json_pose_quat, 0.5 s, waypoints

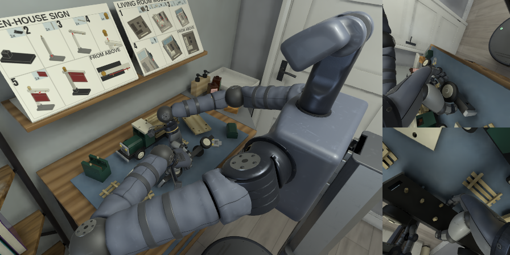R 432 8 69, -90 -6 -44, 44 -5 -90, 65, tips 16 6 124, 24 86 125, 7 86 125, -10 43 56, -22 42 51. L 396 110 111, 43 -6 -90, 29 96 7, 68, tips 15 -5 125, 24 -88 126, 6 -89 125, -10 -40 66, -21 -39 60. Base. Camera -21 541 820, 49 -60 -63, -75 -66 5
{"right": {"position": [0.432, 0.008, 0.069], "rotation": [0.348, -0.605, -0.593, 0.401], "gripper": 0.065, "thumb": [0.016, 0.006, 0.124], "index": [0.024, 0.086, 0.125], "middle": [0.007, 0.086, 0.125], "ring": [-0.010, 0.043, 0.056], "little": [-0.022, 0.042, 0.051]}, "left": {"position": [0.396, 0.110, 0.111], "rotation": [0.220, 0.149, 0.964, 0.003], "gripper": 0.068, "thumb": [0.015, -0.005, 0.125], "index": [0.024, -0.088, 0.126], "middle": [0.006, -0.089, 0.125], "ring": [-0.010, -0.040, 0.066], "little": [-0.021, -0.039, 0.060]}, "base": [0.000, 0.000, 0.000]}

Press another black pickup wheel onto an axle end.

{"right": {"position": [0.434, 0.008, 0.075], "rotation": [0.332, -0.615, -0.603, 0.384], "gripper": 0.051, "thumb": [0.021, 0.057, 0.110], "index": [0.021, 0.059, 0.121], "middle": [0.006, 0.062, 0.119], "ring": [-0.010, 0.042, 0.056], "little": [-0.021, 0.041, 0.051]}, "left": {"position": [0.379, 0.153, 0.137], "rotation": [0.185, 0.135, 0.973, 0.005], "gripper": 0.075, "thumb": [0.015, -0.002, 0.125], "index": [0.024, -0.092, 0.126], "middle": [0.006, -0.092, 0.125], "ring": [-0.010, -0.041, 0.065]}}
